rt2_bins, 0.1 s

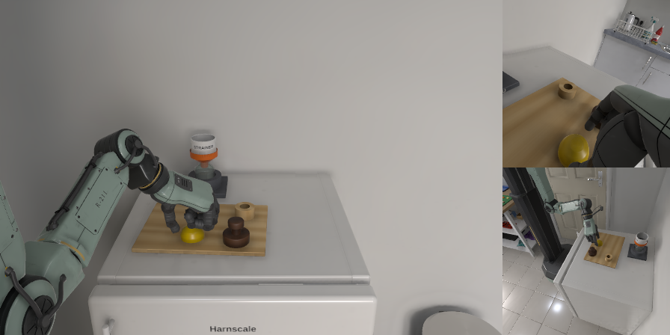R 575 -113 48, 29 9 -95, 30 -95 0, 36, tips 19 18 149, 20 94 150, 8 52 90, -13 48 80. Camera -272 -370 551, 91 14 -39, 15 -99 0

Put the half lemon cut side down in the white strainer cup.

0 130 128 126 128 128 128 184 128 125 128 128 130 128 127 128 130 128 128 129
